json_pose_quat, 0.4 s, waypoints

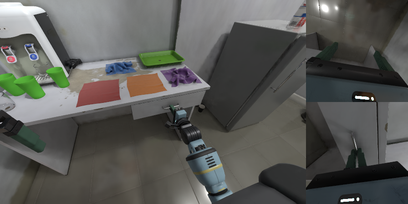R 649 -266 37, 99 0 -12, 12 0 99, 8. L 421 241 282, 0 0 -100, 0 100 0, 110. Base. Head -17 43. Camera 245 -25 513, 70 -21 -68, -29 -96 0
{"right": {"position": [0.649, -0.266, 0.037], "rotation": [0.470, 0.529, 0.527, 0.470], "gripper": 0.008}, "left": {"position": [0.421, 0.241, 0.282], "rotation": [0.000, 0.000, -1.000, 0.000], "gripper": 0.110}, "base": [0.000, 0.000, 0.000], "head": [-0.299, 0.752]}

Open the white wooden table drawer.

{"right": {"position": [0.495, -0.267, 0.040], "rotation": [0.472, 0.528, 0.523, 0.475], "gripper": 0.000}, "left": {"position": [0.420, 0.242, 0.282]}, "head": [-0.301, 0.751]}
